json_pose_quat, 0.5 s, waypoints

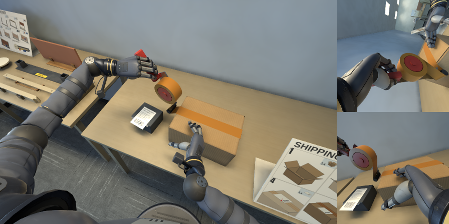R 432 25 149, 60 60 -53, 79 -56 25, 96, tips 15 -12 123, 21 105 125, 4 107 125, -13 107 122, -27 105 102. L 585 175 294, 51 -67 -53, 35 73 -59, 16, tips 8 -26 124, 22 -56 124, 4 -58 126, -12 -58 123, -29 -58 110. Base. Head 12 53. Camera 121 16 695, 60 12 -79, 20 -98 0
{"right": {"position": [0.432, 0.025, 0.149], "rotation": [0.118, -0.747, -0.453, -0.472], "gripper": 0.096, "thumb": [0.015, -0.012, 0.123], "index": [0.021, 0.105, 0.125], "middle": [0.004, 0.107, 0.125], "ring": [-0.013, 0.107, 0.122], "little": [-0.027, 0.105, 0.102]}, "left": {"position": [0.585, 0.175, 0.294], "rotation": [0.322, 0.068, 0.872, -0.362], "gripper": 0.016, "thumb": [0.008, -0.026, 0.124], "index": [0.022, -0.056, 0.124], "middle": [0.004, -0.058, 0.126], "ring": [-0.012, -0.058, 0.123], "little": [-0.029, -0.058, 0.110]}, "base": [0.000, 0.000, 0.000], "head": [0.203, 0.919]}

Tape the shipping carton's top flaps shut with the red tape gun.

{"right": {"position": [0.434, 0.025, 0.139], "rotation": [0.138, -0.753, -0.444, -0.465], "index": [0.021, 0.105, 0.124], "ring": [-0.018, 0.103, 0.122], "little": [-0.037, 0.104, 0.101]}, "left": {"position": [0.597, 0.207, 0.265], "rotation": [0.302, 0.007, 0.839, -0.453], "gripper": 0.001, "thumb": [0.015, -0.068, 0.106], "index": [0.019, -0.039, 0.115], "middle": [0.004, -0.055, 0.125], "ring": [-0.012, -0.047, 0.118], "little": [-0.028, -0.054, 0.109]}}
